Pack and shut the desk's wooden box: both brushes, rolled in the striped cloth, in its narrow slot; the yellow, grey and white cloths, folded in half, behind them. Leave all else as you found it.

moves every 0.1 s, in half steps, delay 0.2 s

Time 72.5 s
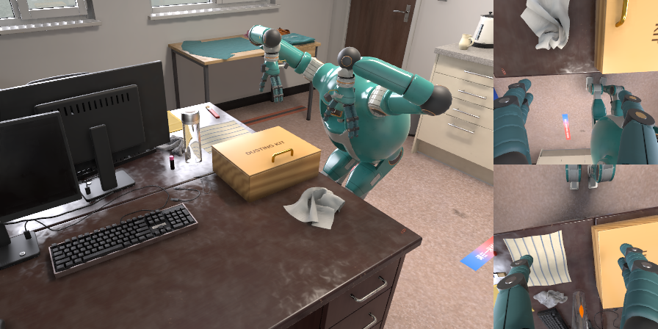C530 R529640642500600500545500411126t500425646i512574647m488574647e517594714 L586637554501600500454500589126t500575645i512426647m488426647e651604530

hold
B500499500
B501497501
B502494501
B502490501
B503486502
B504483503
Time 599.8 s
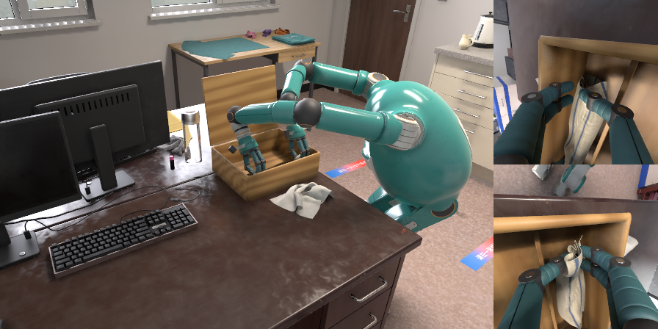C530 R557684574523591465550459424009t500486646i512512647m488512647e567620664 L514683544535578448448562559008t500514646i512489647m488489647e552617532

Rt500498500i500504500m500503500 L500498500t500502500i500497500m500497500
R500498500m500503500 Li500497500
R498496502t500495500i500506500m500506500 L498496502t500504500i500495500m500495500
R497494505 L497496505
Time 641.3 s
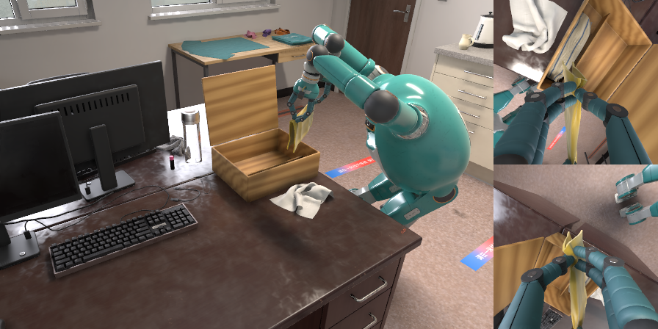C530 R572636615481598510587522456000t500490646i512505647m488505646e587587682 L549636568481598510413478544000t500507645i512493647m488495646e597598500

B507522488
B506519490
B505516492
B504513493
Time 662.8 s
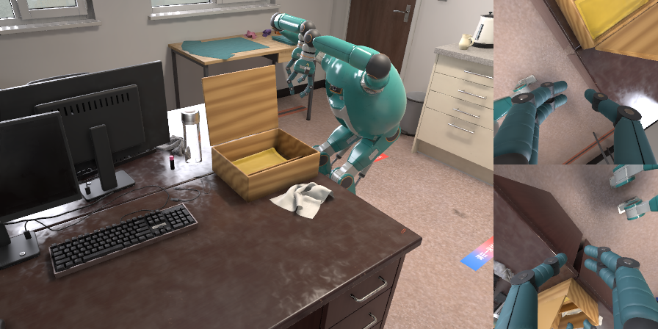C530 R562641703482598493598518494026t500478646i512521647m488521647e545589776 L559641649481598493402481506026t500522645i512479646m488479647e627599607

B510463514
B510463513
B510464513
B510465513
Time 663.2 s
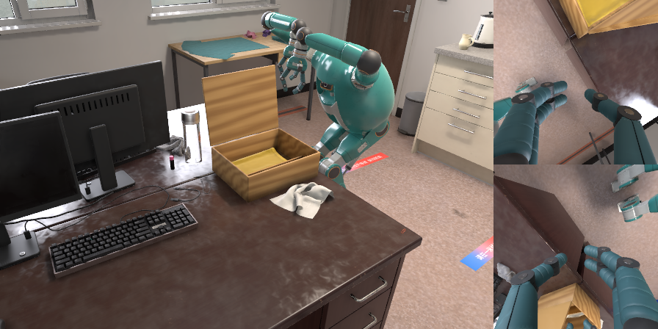C530 R553641714482598492598518499026t500478646i512521647m488521647e533589785 L553641660481598493402481501026t500522645i512479646m488479647e623599620

B510467512
B509469511
B508470511
B508472511
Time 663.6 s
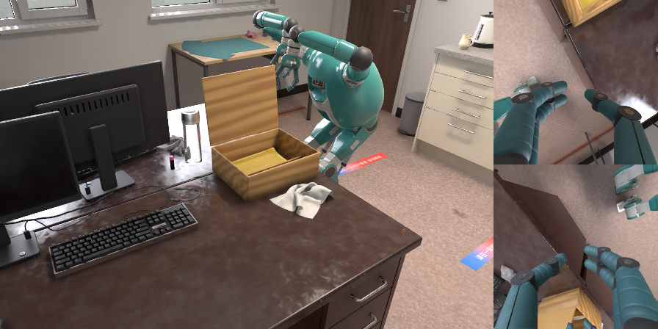C530 R545641723482598491598518502026t500478646i512521647m488521647e522589793 L547641669482598492402481498026t500522645i512479646m488479647e618599632

B507474510
B506476508
B506478507
B506481507
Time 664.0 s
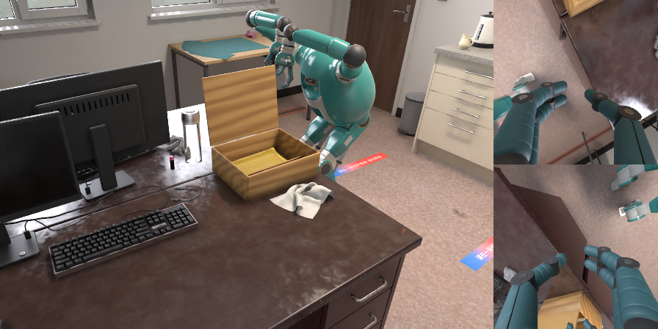C530 R538641730483598491598518506026t500478646i512521647m488521647e512589800 L541641676482598491402481494026t500522645i512479646m488479647e614599642

B505483506
B504486505
B503489504
B502491504
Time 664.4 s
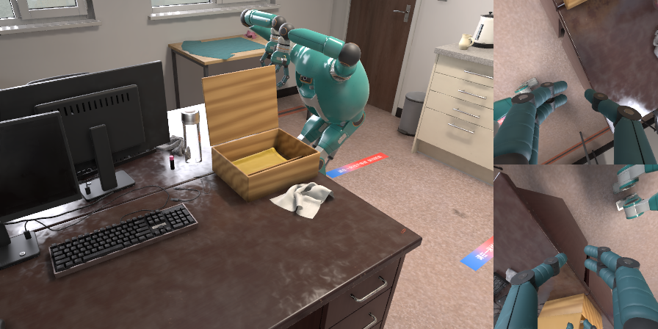C530 R533641735483598491598518508026t500478646i512521647m488521647e506589804 L537641681482598491402482492026t500522645i512479646m488479647e610599648

B501494503
B501497501
B502498500
B505496501
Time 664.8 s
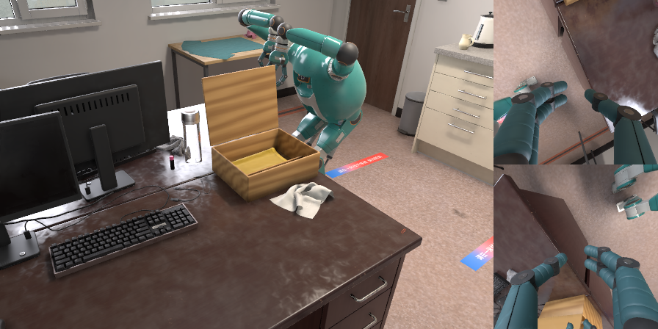C530 R530641737483598490598518509026t500478646i512521647m488521647e503589806 L536641683482598491402482491026t500522645i512479646m488479647e609599651

B510492502
B516487503
R496500501500500500500 B521482503
B527478504
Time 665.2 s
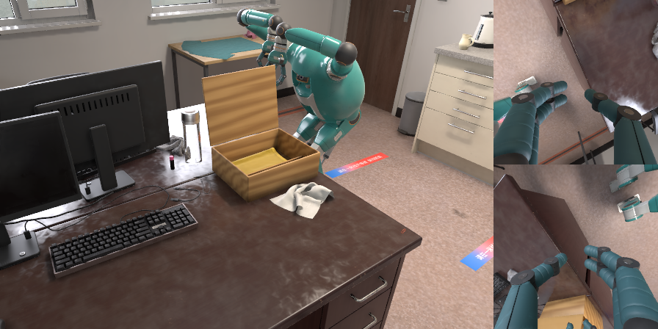C530 R528641737483598490598518509026t500478646i512521647m488521647e500589806 L534641683482598491402481491026t500522645i512479646m488479647e607599652

B531475505
B535472506
B539470507
B541467507
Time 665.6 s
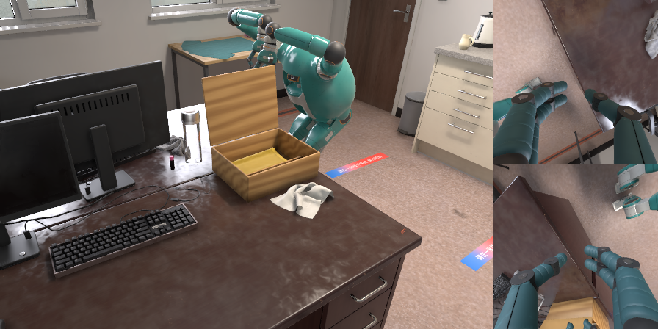C530 R514641739483598490598518510026t500478646i512521647m488521647e485588807 L520641685482598490402481490026t500522645i512479646m488479647e594599654

B543465508
B545464508
B546464508
B546464508
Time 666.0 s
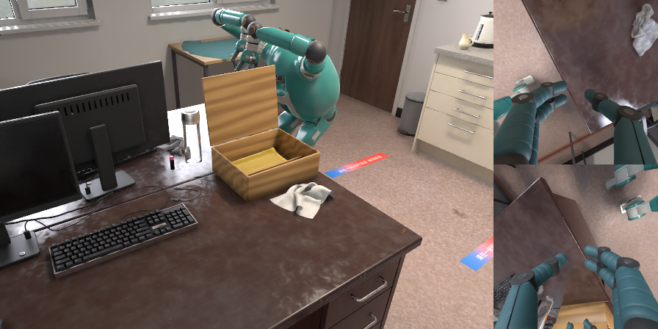C530 R493641740483598490598518512026t500478646i512521647m488521647e462588808 L500641687483598490403481488026t500522645i512479646m488479647e574599658

B545464508
B543465507
B541467507
B539469507
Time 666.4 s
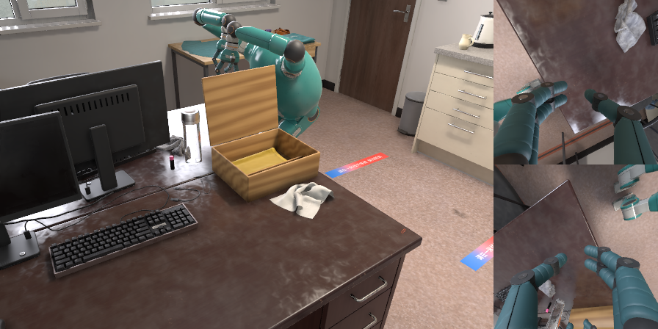C530 R468641742483598489597518515026t500478646i512521647m488521647e436588809 L477641689483598490403481485026t500522645i512479646m488479647e552599661

B536471506
B531475505
B527479504
B522482504
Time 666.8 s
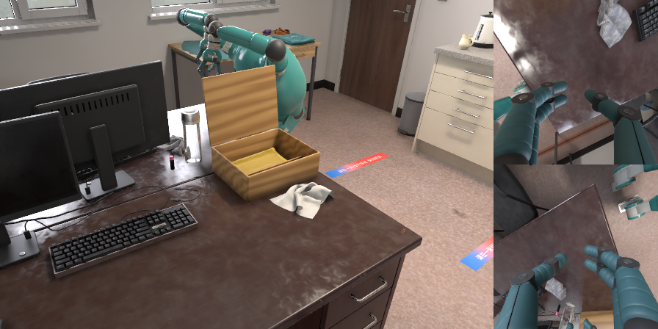C530 R447641743484598489597518517026t500478646i512521647m488521647e414588809 L457641690483598489403482483026t500522645i512479646m488479647e532599664

B517486503
B511491502
B505496501
R504500499
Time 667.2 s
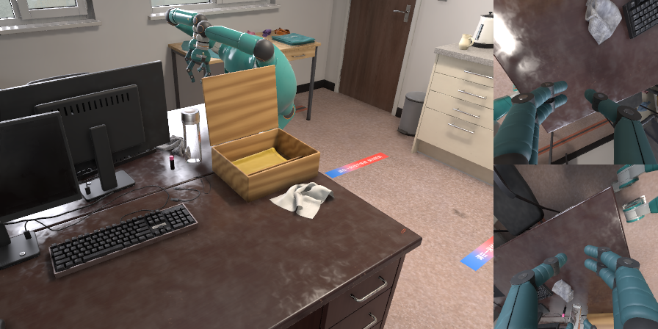C530 R434641743484598489597518518026t500478646i512521647m488521647e401588809 L445641690483598489403482482026t500522645i512479646m488479647e521599666

hold
hold
hold
hold
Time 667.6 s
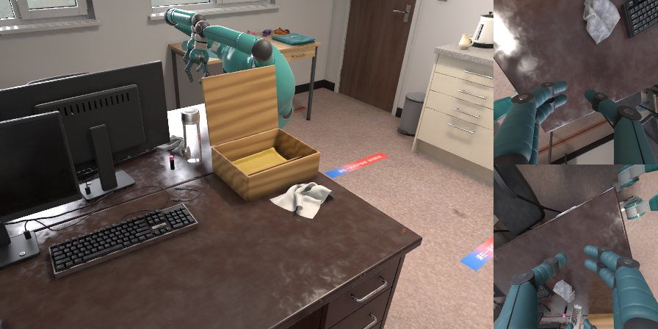C530 R434641743484598489597518518026t500478646i512521647m488521647e399589809 L444641690483598489403481482026t500522645i512479646m488479647e520599666

hold
L500500498
L494500491502496500500
L488502482503492497500
L479504472503488495500
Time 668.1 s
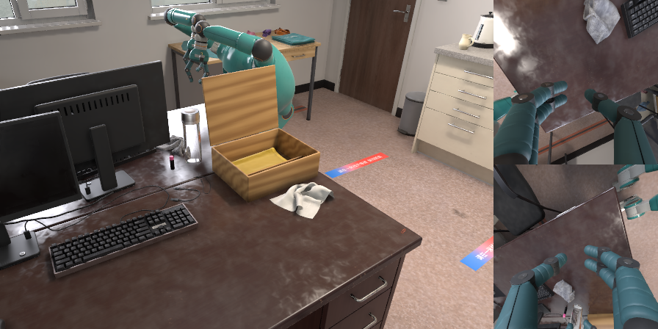C530 R433641743484598489597518518026t500478646i512521647m488521647e399589809 L444641690483598489403481482026t500522645i512479646m488479647e520599666

L473506461505486495500
L467512452506482492500
L463516447508478492500
L463522445508476492500
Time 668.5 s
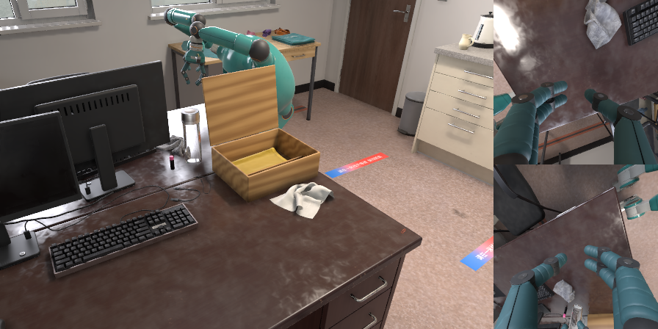C530 R433641743484598489597518518026t500478646i512521647m488521647e399589809 L439642684487599491405485473026t500522645i512479646m488479647e516600666

L465524444506476492500
L467528446506476492500
L468530448506478492500e459510507
L470532449505484495500e461512507
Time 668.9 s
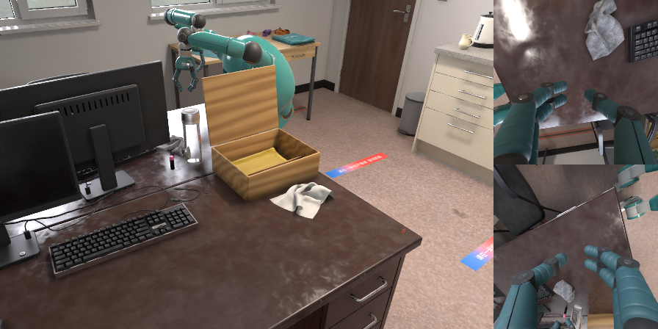C530 R433641743484598489597518518026t500478646i512521647m488521647e399589809 L432646672495600496410494456026t500522645i512479646m488479647e507602666

L470536451503490497500e466516506
L473544453
L475550454
L477560454
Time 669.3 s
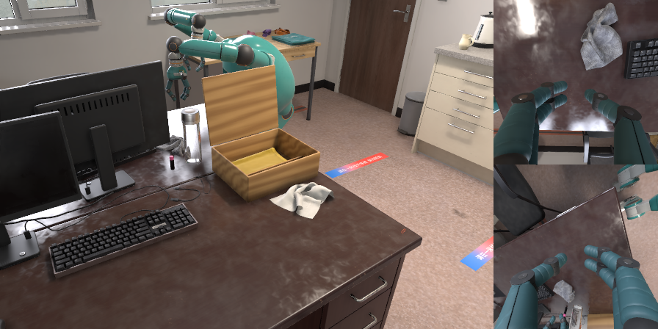C530 R433641743484598489597518518026t500478646i512521647m488521647e399588809 L425654661500600500416500445026t500522645i512479646m488479647e499606668

L478564456498500500500
L481562461
L485554469
L489540478
